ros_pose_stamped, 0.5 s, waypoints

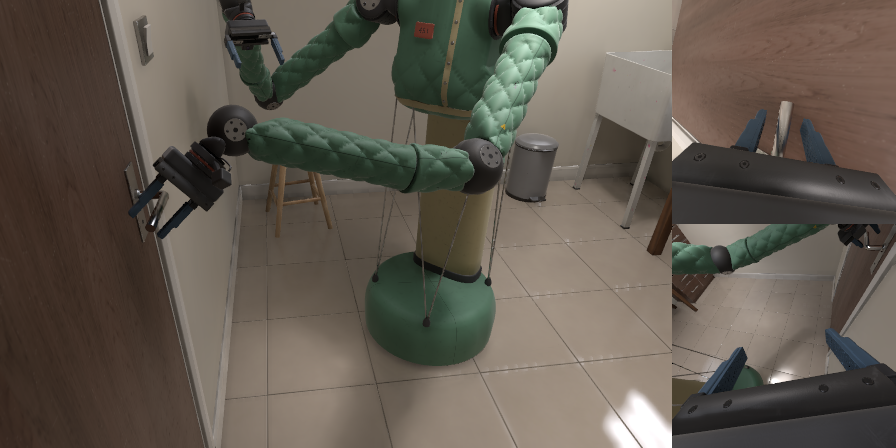R 562 -308 1149, 33 73 -60, 92 -39 4, 110. L 1106 -33 1015, 77 -23 -59, 47 -43 78, 48. Camera 1460 639 1422, -68 -53 -51, -61 79 0
right_pose: {position: {x: 0.5622, y: -0.3082, z: 1.1489}, orientation: {x: -0.741, y: -0.503, z: -0.380, w: 0.232}}
right_gripper: {position: 0.1100}
left_pose: {position: {x: 1.1060, y: -0.0334, z: 1.0146}, orientation: {x: 0.783, y: 0.428, z: 0.316, w: 0.322}}
left_gripper: {position: 0.0484}

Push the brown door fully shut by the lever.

right_pose: {position: {x: 0.5626, y: -0.3099, z: 1.1475}, orientation: {x: -0.741, y: -0.502, z: -0.380, w: 0.232}}
left_pose: {position: {x: 1.0644, y: -0.0026, z: 1.0490}, orientation: {x: 0.783, y: 0.428, z: 0.316, w: 0.322}}
left_gripper: {position: 0.1099}
